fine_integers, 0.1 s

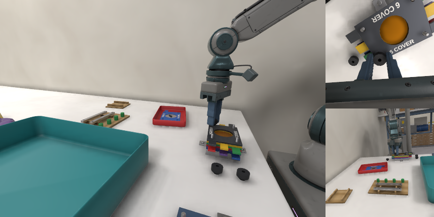R 395 34 65, -1 0 -100, 44 90 -1, 24. Base. Camera 416 521 231, 28 -92 -28, -96 -29 2
39470,3385,6489,-7029,-30530,85,2378,0,0,0

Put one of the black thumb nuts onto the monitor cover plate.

39524,3475,6482,-8747,-30080,78,1778,0,1,3
